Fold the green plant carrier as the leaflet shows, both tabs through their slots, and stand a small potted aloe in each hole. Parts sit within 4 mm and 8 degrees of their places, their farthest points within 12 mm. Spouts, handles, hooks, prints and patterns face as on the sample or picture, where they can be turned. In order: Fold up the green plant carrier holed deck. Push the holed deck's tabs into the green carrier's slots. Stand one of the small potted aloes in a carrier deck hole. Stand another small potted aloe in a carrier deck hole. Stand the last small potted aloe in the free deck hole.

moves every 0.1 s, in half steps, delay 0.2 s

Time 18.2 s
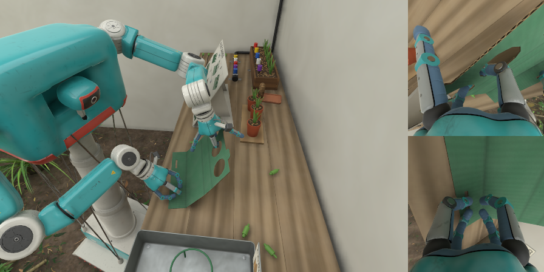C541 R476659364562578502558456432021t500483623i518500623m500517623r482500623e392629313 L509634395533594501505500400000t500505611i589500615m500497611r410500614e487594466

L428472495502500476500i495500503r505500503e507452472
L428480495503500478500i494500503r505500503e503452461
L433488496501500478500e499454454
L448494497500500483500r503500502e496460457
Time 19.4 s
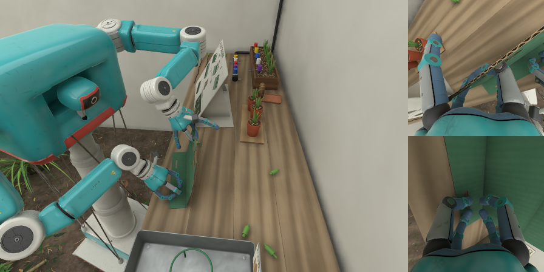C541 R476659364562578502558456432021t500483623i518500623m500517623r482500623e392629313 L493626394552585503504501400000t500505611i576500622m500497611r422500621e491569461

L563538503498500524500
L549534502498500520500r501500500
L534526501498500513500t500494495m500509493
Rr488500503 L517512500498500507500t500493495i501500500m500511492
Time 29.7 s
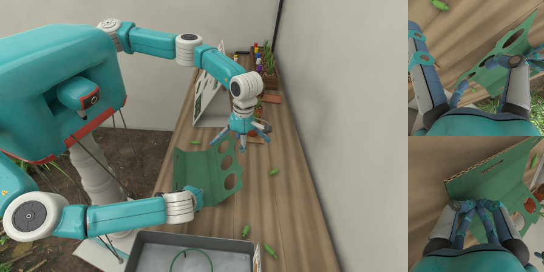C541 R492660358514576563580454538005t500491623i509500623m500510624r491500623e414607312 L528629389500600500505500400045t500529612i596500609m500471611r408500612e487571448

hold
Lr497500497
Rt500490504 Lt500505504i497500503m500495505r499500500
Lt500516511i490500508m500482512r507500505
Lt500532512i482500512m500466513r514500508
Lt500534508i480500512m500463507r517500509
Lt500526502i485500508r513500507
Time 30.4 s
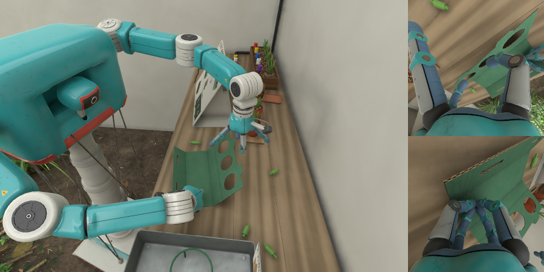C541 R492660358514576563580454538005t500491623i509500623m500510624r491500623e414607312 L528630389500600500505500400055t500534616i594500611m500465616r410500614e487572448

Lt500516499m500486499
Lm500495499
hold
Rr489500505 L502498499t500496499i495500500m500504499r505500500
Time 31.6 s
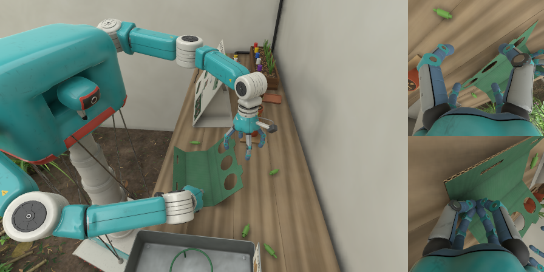C541 R492660358514576563580454538005t500491623i509500623m500510624r491500623e414607312 L532631389500600493506493400100t500557624i556500623m500444623r444500624e487573449

L526508501489500498500t500492500i496500500m500504500r504500500
L524510502491500499500t500501500m500502500
Rt500492504 L520512502491498499500t500499500i490500499m500510499r510500499
L517516500491498499500i499500500m500501500r502500500
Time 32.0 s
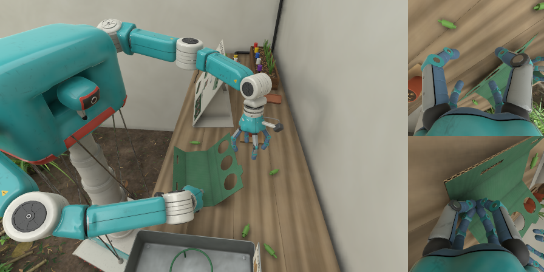C541 R492660358514576563580454538005t500491623i509500623m500510624r491500623e414607312 L538634389501599484507484402082t500549624i545500623m500454623r453500624e487575448

L513524502494500500500t500496499i501500500
L506530500496500499500t500496499r497500500
L504530501496500499500t500498499i498500499m500503499r503500499
L504532501496500499500t500498500i501500500m500499500r499500500
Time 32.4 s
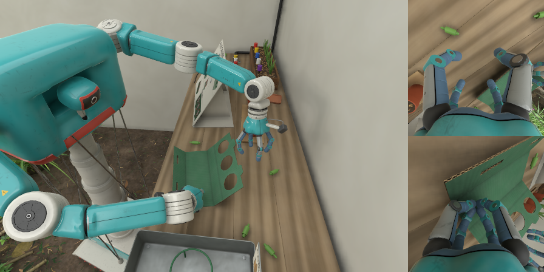C541 R492660358514576563580454538005t500491623i509500623m500510624r491500623e414607312 L542638389501598478508478403077t500548624i542500623m500458623r458500624e486577446

L502532499r499500500
Rr490500504 L500528500497500499500
L489514498
L476498498503500501500
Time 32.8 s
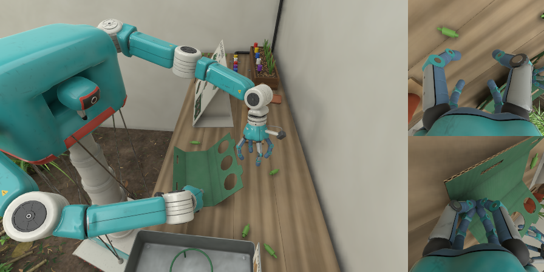C541 R492660358514576563580454539005t500491623i509500623m500510624r491500623e414607312 L543645389502597476508475403074t500545623i543500623m500457623r457500623e484581444

L463482498510500503500
L456474494514500504500
L454474495515500507500r499500500
L453478493515502512500
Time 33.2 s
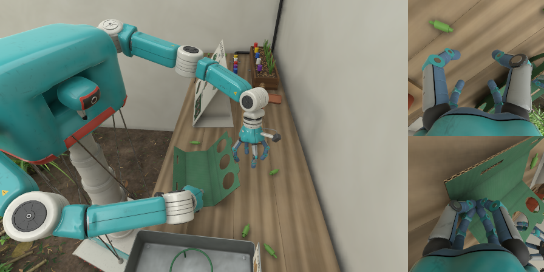C541 R492660358513576563580454539005t500491623i509500623m500510624r491500623e414607312 L538646388501597478508478403075t500544623i544500623m500456623r456500623e486582451

L451484492512502517500
Rr490500503 L449490493512502521500
L449496494510502524500
L453502493508502523500
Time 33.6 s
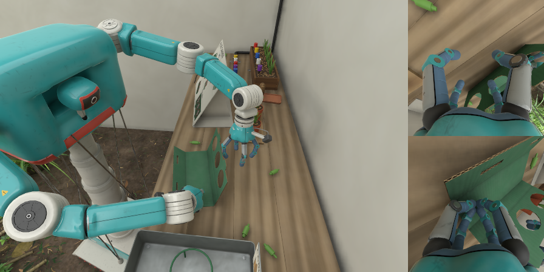C541 R492660358513576563580454539005t500491623i509500623m500510624r491500623e414607312 L527641387493599488508489401075t500544623i544500623m500456623r456500623e487579451

L456508494505502521500r498500500
L458510496505502521500
L461514497505500520500
L463518496503500514500r498500499
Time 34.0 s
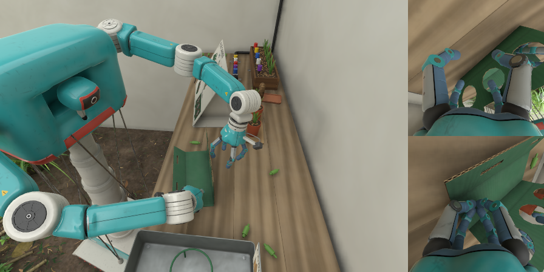C541 R492660358513576563580454539005t500491623i509500623m500510624r490500623e414607312 L517642386477597495508496400075t500544623i544500623m500456623r457500623e485580446

L465526497501500508500
L470530498
Rr491500504 L480532498501500496500
L487532500502500487500r498500500
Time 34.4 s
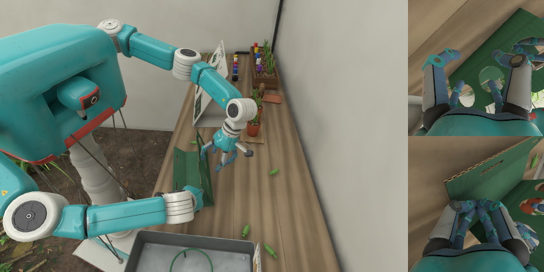C541 R492660358513576563580454539005t500491623i509500623m500510624r490500623e414607312 L508646386466594497508500400075t500544623i544500623m500456623r456500623e484584445

L493532498503500478500
L497532499503500471500
Rm500500499 L500528500501500468500r498500501
Rr491500504 L506520500503500467500r499500501
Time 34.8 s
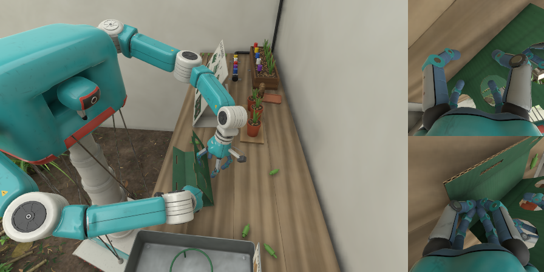C541 R492660358514576563580454539004t500491623i509500623m500509624r491500623e414607312 L505653386474597498508500400075t500544623i544500623m500456623r456500623e485587449

L506512500503500471500
L504506499501500478500r501500500
L503502501500498489500
Lr502500500
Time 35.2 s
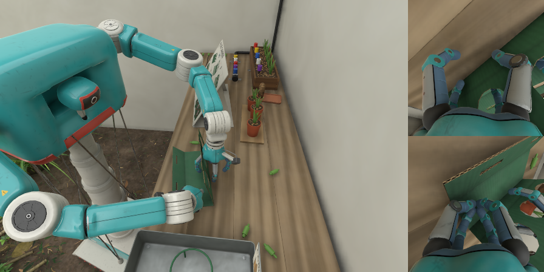C541 R492660358513576563580454539004t500491623i509500623m500509623r491500623e414607312 L506658386497600500508500400075t500544623i544500623m500456623r454500623e486587452

Rt500492503
Rm500500501
Lt500499500
Lt500489503i497500502m500503502r504500502
Lt500471504i489500506m500511505r512500506
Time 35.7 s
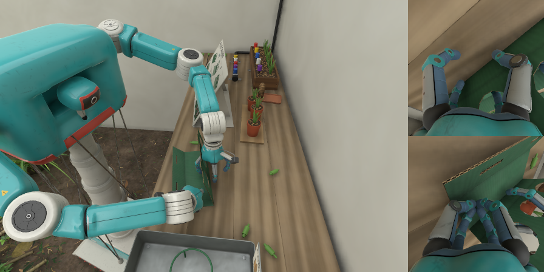C541 R492660358513576563580454539005t500491623i509500623m500510623r491500623e414607312 L507659386501600500509500400075t500544623i544500623m500456623r456500623e486587453

Lt500453498i479500507m500520507r521500507
Lt500444485i478500505m500521505r522500505
Lt500459484i483500502m500519502
Lm500512500r510500500
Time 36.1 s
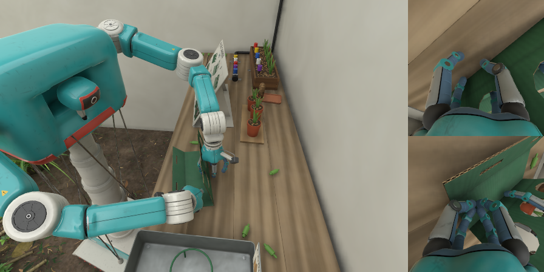C541 R492660358514576563580454538005t500491623i509500623m500510624r491500623e414607312 L507659386501600500509500400031t500510627i534500630m500466630r466500630e486587453

hold
Li496500500m500505500r506500499
Lt500495496i504500500m500503500r502500500
hold
